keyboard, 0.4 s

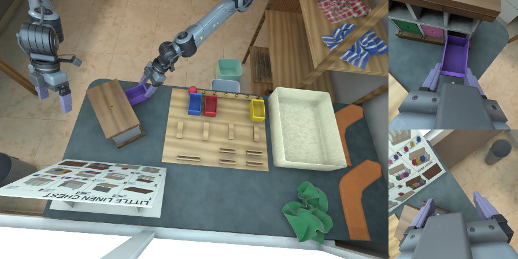R -439 576 326, -23 88 -42, -87 0 49, 94. L -180 734 498, -55 77 -33, -50 0 86, 57. Base. Camera 796, 6 92 38, 100 -7 0

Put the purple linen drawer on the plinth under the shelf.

L> a7 f2 s5 x2
